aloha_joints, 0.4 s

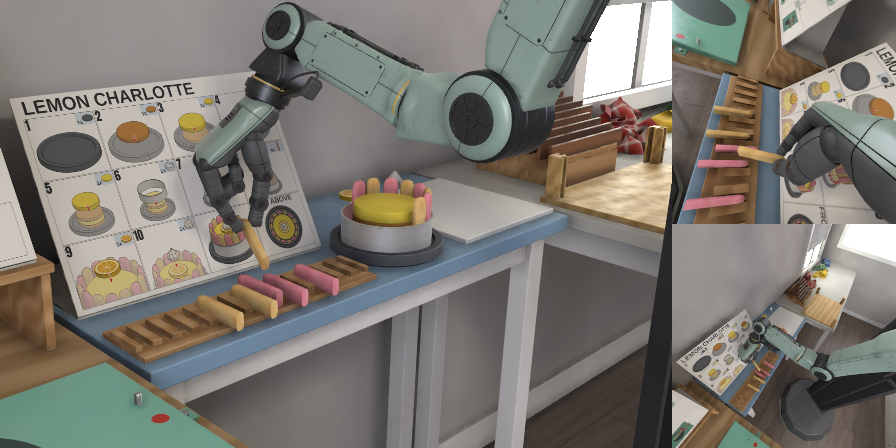R joints 61 17 89 23 -93 -57, 396 -405 101, -19 2 -98, 98 1 -19, 0, tips 20 42 148, 22 67 150, 8 53 77, -13 51 68. Torso joints 777. Base. Camera 589 749 486, -26 -91 -32, -96 27 2
[1.065, 0.291, 1.554, 0.408, -1.623, -0.995, 0.00, 0.020, 0.042, 0.148, 0.022, 0.067, 0.150, 0.008, 0.053, 0.077, -0.013, 0.051, 0.068, 0.777, 0.000, 0.000, 0.000]

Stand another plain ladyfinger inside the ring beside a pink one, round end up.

[1.099, 0.103, 1.856, 0.158, -1.358, -0.951, 0.00, 0.020, 0.051, 0.146, 0.023, 0.058, 0.147, 0.008, 0.053, 0.077, -0.013, 0.051, 0.068, 0.777, 0.000, 0.000, 0.000]
